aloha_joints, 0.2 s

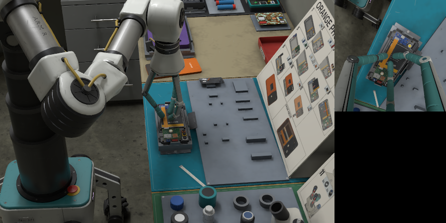R joints 41 52 -69 133 55 -94 72, 394 -176 38, 0 0 -100, 100 2 0, 13, tips 0 -13 200, 11 6 200, -11 7 200. Torso joints 391. Base. Camera 343 -1325 958, 3 78 -62, 100 -5 0
[0.717, 0.910, -1.199, 2.317, 0.960, -1.648, 1.264, 0.07, 0.000, -0.013, 0.200, 0.011, 0.006, 0.200, -0.011, 0.007, 0.200, 0.391, 0.000, 0.000, 0.000]

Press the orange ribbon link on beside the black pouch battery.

[0.715, 0.909, -1.201, 2.314, 0.956, -1.645, 1.262, 0.08, 0.000, -0.013, 0.200, 0.011, 0.007, 0.199, -0.011, 0.007, 0.200, 0.391, 0.000, 0.000, 0.000]
